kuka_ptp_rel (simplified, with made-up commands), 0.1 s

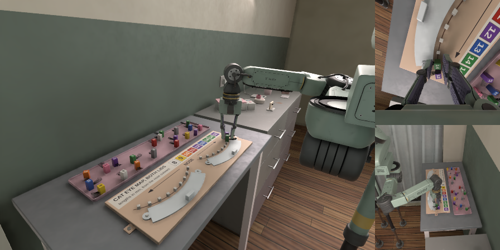R joints 92 99 -77 121 -75 96 -86, 573 -199 39, 0 0 -100, 89 45 0, 24. Torso joints 556. Base. Camera 243 509 391, 56 -74 -38, -79 -61 1

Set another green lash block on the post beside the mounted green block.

PTP_REL {A1 -0.38, A2 0.53, A3 0.61, A4 -0.70, A5 0.73, A6 0.41, A7 0.41}
